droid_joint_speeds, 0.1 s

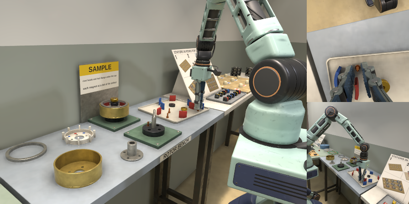R joints 35 34 -23 104 18 46 -60, 324 -389 36, 0 0 -100, 12 99 0, 18. Torso joints 280. Base. Camera 61 640 358, 42 -86 -29, -89 -45 4

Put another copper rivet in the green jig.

[0.00, 0.00, 0.00, 0.01, 0.00, -0.01, 0.00, 1.00, 0.000, 0.000, 0.000, 0.00]
